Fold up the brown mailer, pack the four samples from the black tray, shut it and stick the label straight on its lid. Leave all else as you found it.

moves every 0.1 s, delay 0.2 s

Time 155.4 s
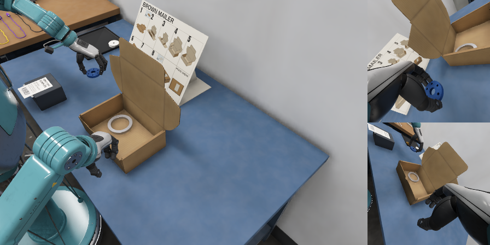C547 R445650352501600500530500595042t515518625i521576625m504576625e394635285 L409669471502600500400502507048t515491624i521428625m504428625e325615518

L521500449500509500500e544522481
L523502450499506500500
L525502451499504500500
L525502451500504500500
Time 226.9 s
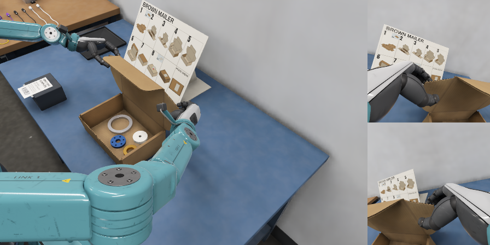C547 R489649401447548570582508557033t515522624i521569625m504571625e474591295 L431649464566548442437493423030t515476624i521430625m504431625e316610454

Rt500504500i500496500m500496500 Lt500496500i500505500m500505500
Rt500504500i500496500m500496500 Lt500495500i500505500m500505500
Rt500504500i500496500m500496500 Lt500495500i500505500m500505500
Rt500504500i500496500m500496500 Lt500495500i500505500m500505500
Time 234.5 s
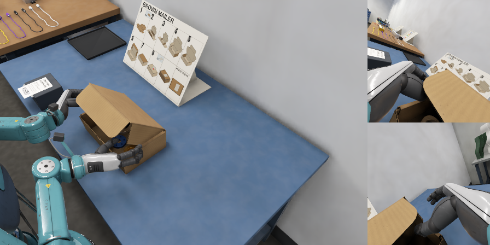C547 R456661374540537584591485462069t515504624i521589625m504589626e439646274 L416666434586527543543507410000t514461624i519448625m501449625e316660397

R509468502479479493500e535459485 Lm501509496
R507468505479479494500e531459491 Lm497505498
R506468506480479494500e527459495
R503472509480479493500e525462501 Lt499471485m499507496
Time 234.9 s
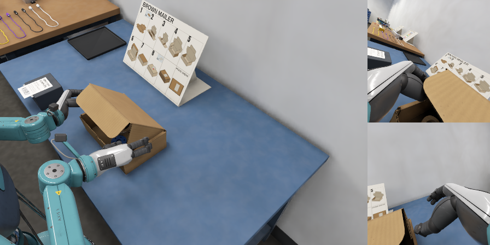C547 R461648372518561577595469502069t515504625i521589625m504589626e454629266 L417666434586528543543507410000t513461624i519448625m505449625e316660397

R498477514479479493500
R490485522479479494500
R483492528479479494500 Lt499471486m501509496
R478498532479479494500
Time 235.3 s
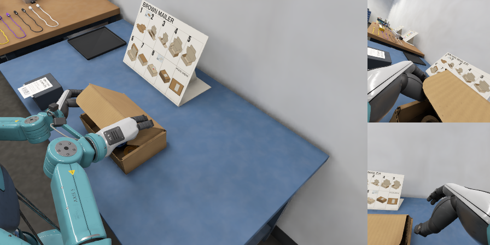C547 R460639376505578562587466535069t515504625i521589625m504589626e463617271 L417666434586528543543507410000t513461624i519448625m504449625e316660397

R476500534479479494500
R475500535479479494500e509488558
R475501536479479493500
R474502536479479493500
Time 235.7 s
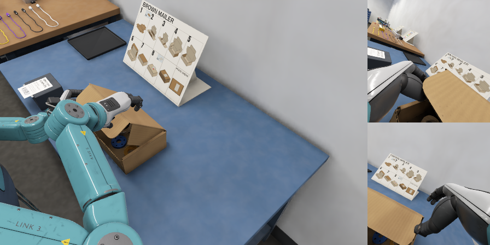C547 R451639389498593536568475568069t515504625i521589625m504589626e468614293 L417666434586528543543507410000t513461624i519448625m504449625e316660397

R474506535481480494500
R475515533486485496500
R478523528491490497500
R483524519
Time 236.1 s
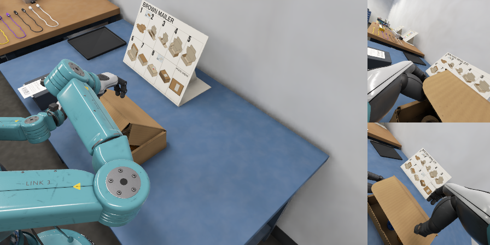C547 R439642404501600506542494591069t515504625i521589625m504589626e466609317 L417666434586528543543507410000t513461624i519448625m504449625e316660397

R489519511e493506512
R495510505e497502505
hold
hold
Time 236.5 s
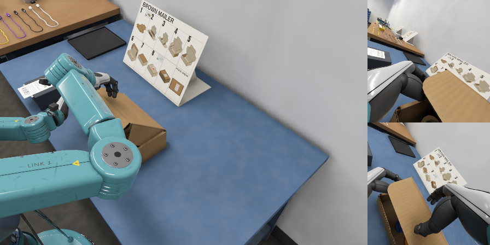C547 R434650410503600502538497592069t515504625i521589625m504589626e462612324 L417666434586528543543507410000t513461624i519448625m504449625e316660397

R500501500
Lt500473487i500517492m500507496
Lt499487495i501507497m500503498
L500503499t499500500i499500500m501500500
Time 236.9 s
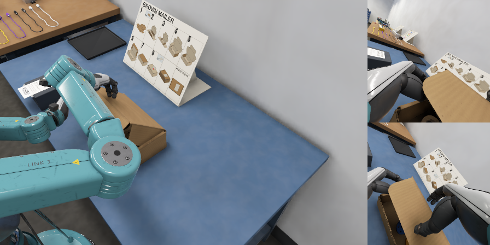C547 R433650410502600502538497592069t515504625i521589625m504589626e462612324 L416666434586528543543507410000t514461624i521448625m504449625e316660397

Lt499501500i498499500m500499500
Lt499502500i499499500m500498500
Li499498500m500498500
Lt499503500i499497500m500496500
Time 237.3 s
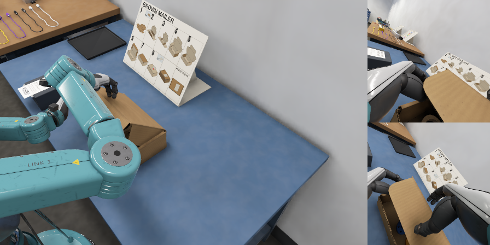C547 R433650410502600503538497592069t515504625i521589625m504589626e462612324 L416667433586528543543507410002t514463624i520446625m504447625e315660397

Lt500509500i500489500m500488500
Lt501514500i501484500m500484500
Ri501500500 Lt501514500i502485500m500484500
Lt501508500
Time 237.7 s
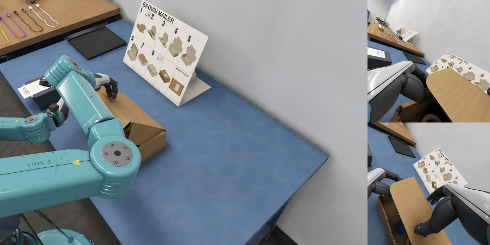C547 R434650410502600503538497592070t515504625i521589625m504589626e462612324 L417667433586529542542507410026t514474624i520432625m504433625e315660397

hold
R500500500 Lt501501500m500499500
Ri500499500
hold
hold
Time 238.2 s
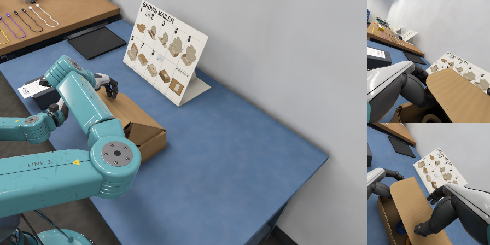C547 R434650410502600503538497592069t515504625i521589625m504589626e462612324 L417667433586529542542507410038t515480624i521427625m504426625e315660397

L499500499
L492498494
L481496488500501500500
L469493495503504503500
L460491510508509507500e451486526
L468490521512513512500e453479541
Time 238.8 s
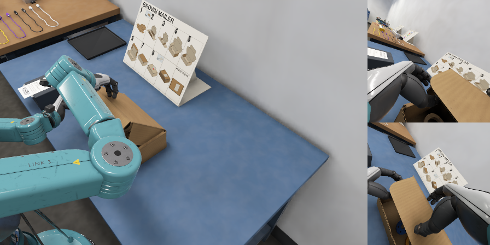C547 R434650410502600503538497592069t515504625i521589625m504589626e462612324 L411666430586529541541507409038t515480624i521427625m504426625e307660397

R500500500499500500500 L483490524513517518500
L497490522514518522500
Ri499499501 L503491519514518523500
L504492517514517524500
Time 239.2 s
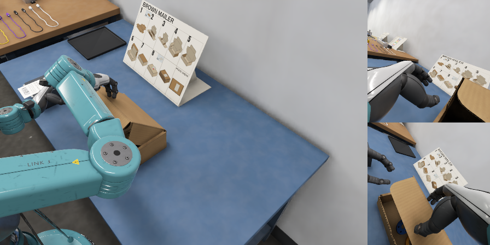C547 R434650410502600502538497592070t515504625i521589625m504589626e462612324 L401662439585544528514532406038t515480624i521426625m504426625e292650415

L505492516514517524500e497469541
L506492515514517524500e500466540
Ri500498500 L506492515514517524500
Ri500499499 L505492515514518524500
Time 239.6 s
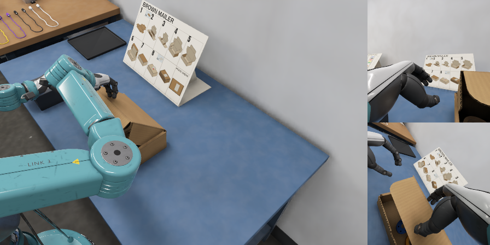C547 R434650410502600502538497592070t515504625i520589626m504589626e462612324 L402660445574565520482548414038t515480624i521426625m504426625e291638431

Ri501499499 L506492515513518524500
L507493515513518524500
L508494514514518523500
L514496511514521520500
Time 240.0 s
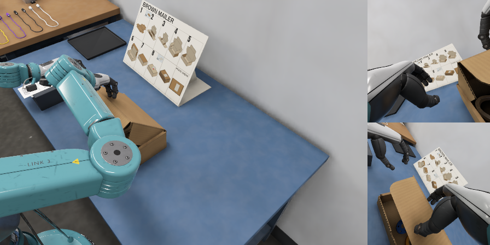C547 R434650410502600502538497592069t515504625i521589625m504589626e462612324 L404657452550585519440549437038t515480624i521426625m504426625e294625443

L521500508512525516500
L528503506511528512500
L532505504510530509500
L534506503510530508500
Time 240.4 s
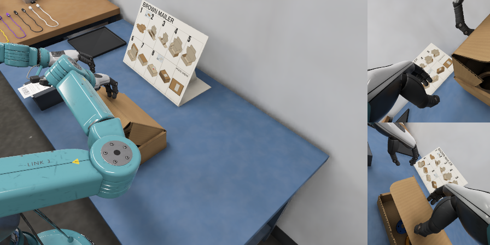C547 R434650410502600502538497592069t515504625i521589625m504589626e462612324 L410657455535591522416541466038t515480624i521426625m504426625e302616450

L534507503509530508500e540467515
L529505503508526506500e540462513
L522502503507520505500e535464508
Ri500499501 L518503502505517504500e532473503
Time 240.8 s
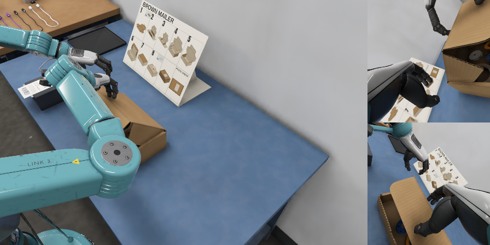C547 R434650410502600502538497592069t515504625i521589625m504589626e462612324 L424660457533592520406532510038t515480624i521426625m504426625e317604455

L517503503505515504500e529486500
L520503503506517505500e527507495
L523504502507520506500e529521490
L525505500506522505500e535522486
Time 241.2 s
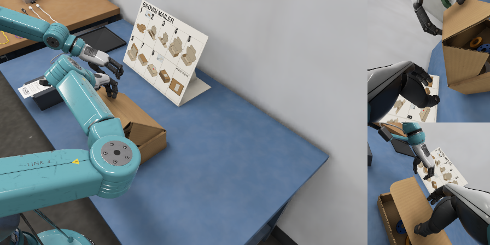C547 R434650410502600502538497592069t515504625i521589626m504589626e462612324 L433661459532593520411522539038t515480624i521426625m504426625e330599455

L531510495507523506500e549517480
R500501500 L537513488508523506500e560512472
L535517478505516504500e551509471
Ri500499499 L528518472
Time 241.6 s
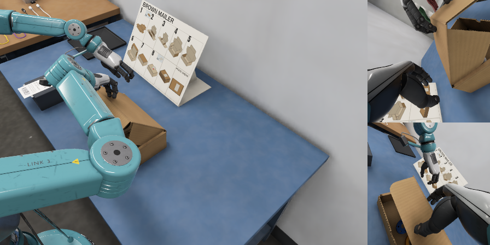C547 R434650410502600502538497592069t515504625i521589626m504589626e462612324 L444664457530593518424512564038t515480624i521426625m504426625e349606447

L520516475501501500500
L515512482
L509507490
hold
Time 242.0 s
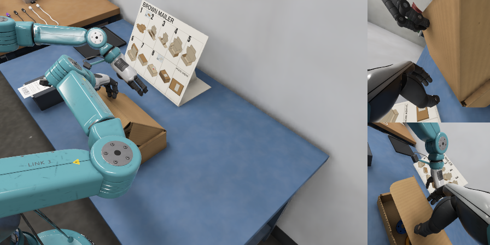C547 R434650410502600502538497592069t515504625i521589625m504589626e462612324 L455671447530594518431509572038t515480624i521426625m504426625e360610439

hold
hold
hold
R501502499i500498501 L501506497t500503500i500497500m500497500
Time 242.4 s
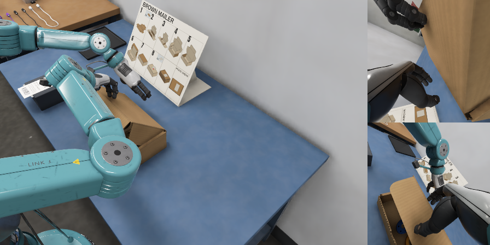C547 R434650410502600502538497592069t515504625i521589625m504589626e462612324 L456672445530594518431508572038t515480624i521426625m504426625e361610438

R501503499 L502513494t500509500i500491500m500492500
R501505499 L503519491500501500500t500514500i500487500m500487500
R502506498500500499500 L503521490t500517500i500484500m500484500
R502506498501501499500 L500518490t500518500i500483500m500483500
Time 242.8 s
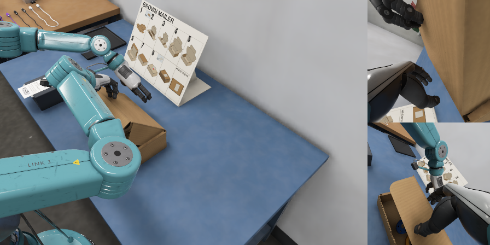C547 R434651409502600502538497592069t515504625i521589626m504589626e462612324 L457677443530594518431509572054t515488624i521418625m504418625e363613435

R502505498 L498511492t500515500i500485500m500485500
L497505496
hold
Lt502501500
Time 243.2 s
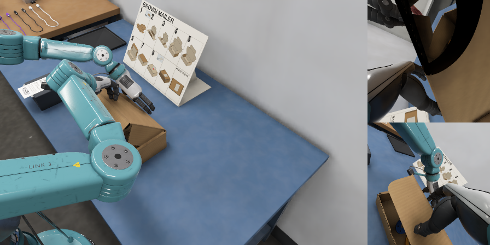C547 R435652409503600503539496592070t515504625i521589626m504589626e462613323 L457682440531593518431508572094t514508624i521397625m504399626e363616434

Rt499501500 Lt502501500
R500501500 Lt502501500
R500504500500500499500
R499508499502500497500i500499500 Li501501500
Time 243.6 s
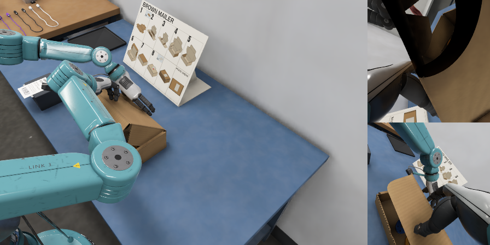C547 R435652409503600503539496592069t515504624i521589626m504589626e463613323 L457682440530594518431508572096t514509624i521397625m504398625e362616434

R499512499504500496500
R500513499504500496500t499502500 Lt502500500
R500514500503500496500
R500514501503500496500 Lt503500500i500499500
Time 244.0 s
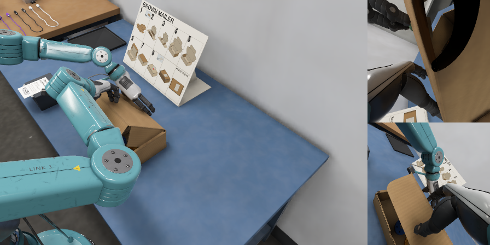C547 R435656409508599508539490592070t515504624i521589626m504589626e462616321 L457682440530594518431508572095t514509624i521399625m504398625e362616434

R501513501i501498500
R502512501501499498500 Lt502501500i500499500
R502512502t499503500 Lt502502500
R502511502500500499500t499504500i500498500
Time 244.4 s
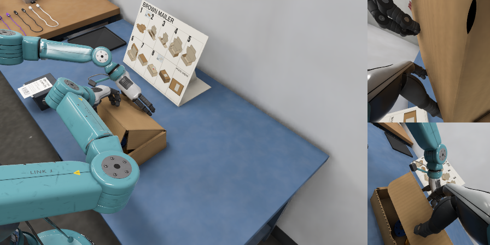C547 R435660409512599511538485591071t515503624i521589625m504589626e461619320 L457682440530594518431508572095t515508624i521398625m504398625e363616434

R501511500501500499500
R499513498503500497500t499505500
R496516496505500494500
R495517495506500492500t499506500 Lt503501500
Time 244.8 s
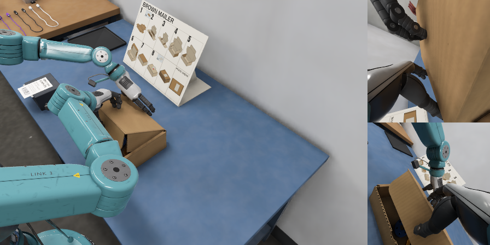C547 R435664409515598514537481591071t515503624i521590625m504589626e460622319 L457682440530594518431508572096t515509624i521397625m504398625e363616434

R494516494506500492500e495512494 Li500501500
R494515494505500493500i500497500e495510495
R498511495499500501500 Lt503500500
R503505497489500512500
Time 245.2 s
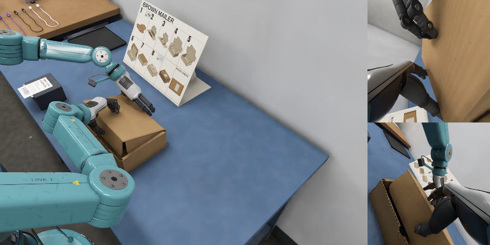C547 R433670407525594523535469588070t515505624i521591625m504589626e458627316 L457682440530594518432508572096t515509624i521398625m504398625e363616434

R504502497482500519500i500494501 Lt502500500
R500503496481500520500
R495506494485500517500t499501500
R492509493489500512500t500497500e501495504
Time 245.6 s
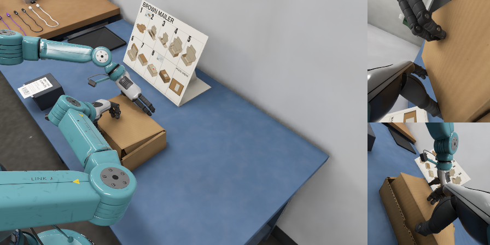C547 R433672405504600503539495592066t515508624i521589625m504589626e460623318 L457682440530594518432508572095t516509624i521398625m504398625e363616434

R492510494493500507500
R493510495i500502500 Lt501500499
R495508495i500503500m501498500 Lt500500499
R496505496m501498500
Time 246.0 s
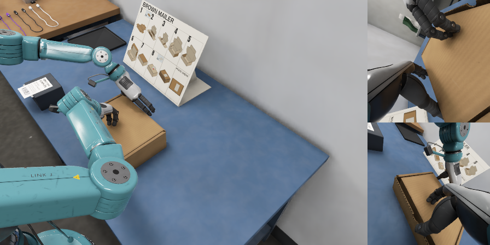C547 R429675402493599493539509592068t515505624i521587626m503591625e459622319 L457682440530594518431508572094t517508624i521398625m504398625e363616434

R494504500503499496500
R490501505510499488500m501496500 Lt500499500
R489501507516500483500m501497501 Lt500497500
R494504506518500481500m500499500 Lt500496501
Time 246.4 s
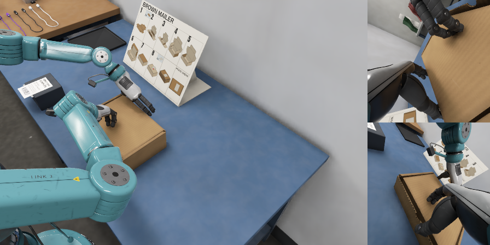C547 R427676404504600503539496592068t515505624i521588626m504588625e458625318 L457682440530594518431508572094t516508623i521398625m504398625e362616434

R501507504513500486500m500501500e493512497 Lt500500501
R507505507506500493500e499502500
R511501510502500498500 Lt500503500
R510500509
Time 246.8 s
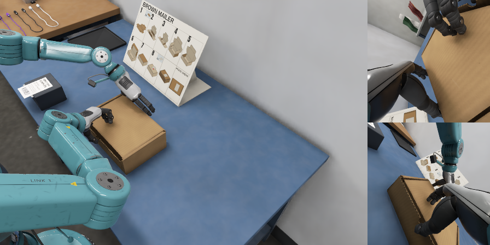C547 R428678406520596518536476590069t515505624i521588626m504588625e455629318 L457682440530594518431508572093t515507624i521398625m504398625e362616434

R508500507
R507500506t499505501 Li501499500
R505500505t499507501
R504500503t499509501 Li502499500
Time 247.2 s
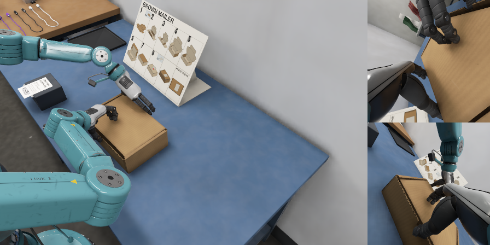C547 R431677409520596518536476590075t516498624i521588626m504589625e455628319 L457682440530593518431508572095t514509624i520398625m504398625e363616434

Rt498511501
Rt498513501
Rt498514501 Lt502500500i502500500
Rt498514500
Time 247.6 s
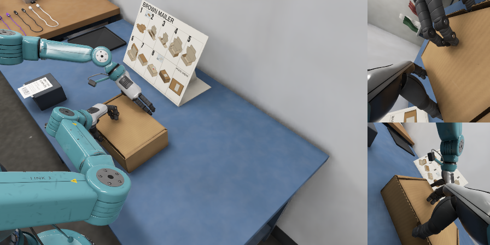C547 R431678409520596518536476590074t516499624i521588626m504589625e456628319 L457682440531593518431509572096t514509624i520397625m504398625e363616434

Rt498514500
Rt498513500 Li502500500
Rt497512500 Lt502499500
R501499500t498507500i500499499m500497500 Lt502495502i501503501m500502500
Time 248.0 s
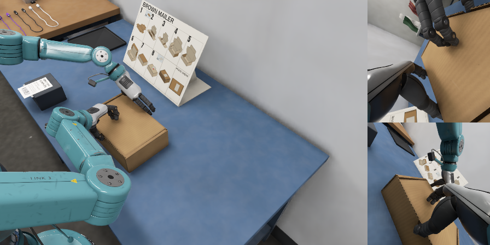C547 R431678409520596518536476590069t516504624i521588626m504589625e456628319 L457682440531593518431509572095t514509624i521399625m504398625e363616434

R496495496500500500500t499502500i500493499m500492500 Lt501490501i501508500m500508500
R491489491t500501500i500489500m500488500 L500499499t501487501i501511500m500512500
R491480488498499502500t500506500i500497500m500499500 L501490504t500491499i500509499m500512500
R494473487497499503500t501512500i500497500m499500500e511486497 L500478509t500493499i500510500m500512500
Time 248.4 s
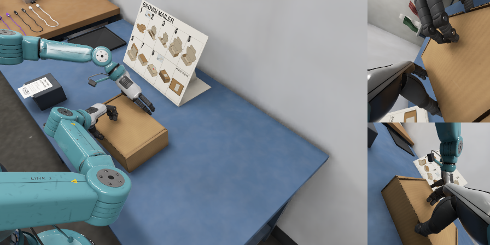C547 R430675408520596518537476590060t515506624i521582625m505581625e456628318 L457682440530594518431509572077t515499625i521406626m504406625e363615434

R502470484497498504500t500502500i500498500m500498500 L494465513t500491500i500511500m500512500e487477520
R509472480498497504500t500503500i500495500m500495500 L484458514t500489500i500512500m500511500
R516477475498496503500t500504500m500495500 L474457511499497500500t500490500i500504500m500505500
R520482471499496502500t500512499i500494500m500498500 L467463507497493501500t500498500i500504500m500503500
